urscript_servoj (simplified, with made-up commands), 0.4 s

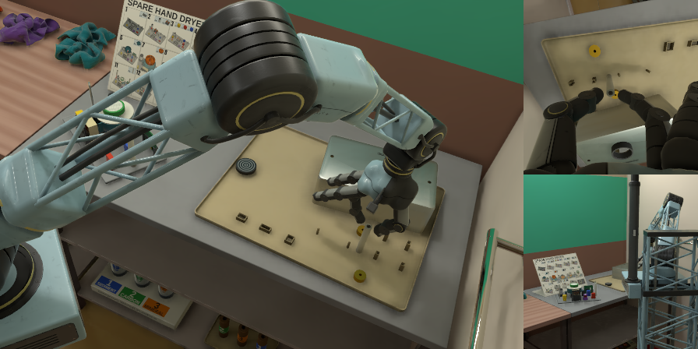R joints 25 48 28 88 -23 52 -107, 798 -75 966, -3 4 -100, -45 89 5, 24, tips 0 -25 176, 30 125 157, 0 23 178, -30 125 157. Torso joints 551. Base. Camera 196 -561 1823, 37 59 -72, 89 -44 9
servoj([0.4382, 0.8293, 0.4925, 1.5330, -0.4004, 0.9150, -1.8673])
rq_move(214)
set_thumb([0.000, -0.025, 0.176])
set_index([0.030, 0.125, 0.157])
set_middle([0.000, 0.023, 0.178])
set_ring([-0.030, 0.125, 0.157])
set_torso([0.551])
set_base([0.000, 0.000, 0.0000])

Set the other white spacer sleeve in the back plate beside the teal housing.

servoj([0.4299, 0.8552, 0.4810, 1.5370, -0.4118, 0.8838, -1.8592])
set_index([0.030, 0.124, 0.157])
set_ring([-0.030, 0.124, 0.157])
set_base([0.000, 0.000, -0.0002])
